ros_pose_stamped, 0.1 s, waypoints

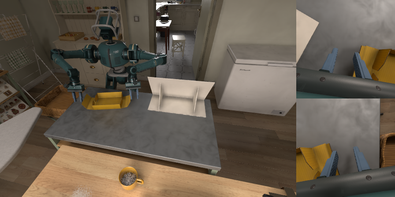R 573 -151 912, 34 1 -94, 4 -100 0, 37. L 525 277 913, 35 6 -94, 17 -99 0, 38. Base. Camera 1360 479 1595, -77 -9 -63, -9 100 -4
right_pose: {position: {x: 0.5735, y: -0.1508, z: 0.9123}, orientation: {x: -0.985, y: -0.022, z: -0.172, w: 0.003}}
right_gripper: {position: 0.0372}
left_pose: {position: {x: 0.5246, y: 0.2771, z: 0.9133}, orientation: {x: -0.980, y: -0.084, z: -0.179, w: 0.016}}
left_gripper: {position: 0.0375}
base: {forward: 0.0000, left: 0.0000, turn_left: 0.000}

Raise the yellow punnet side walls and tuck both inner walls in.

right_pose: {position: {x: 0.5720, y: -0.1285, z: 0.9325}, orientation: {x: -0.984, y: -0.012, z: -0.166, w: 0.062}}
right_gripper: {position: 0.0375}
left_pose: {position: {x: 0.5270, y: 0.2544, z: 0.9336}, orientation: {x: -0.978, y: -0.095, z: -0.179, w: -0.043}}
left_gripper: {position: 0.0377}
base: {forward: 0.0000, left: 0.0002, turn_left: 0.001}
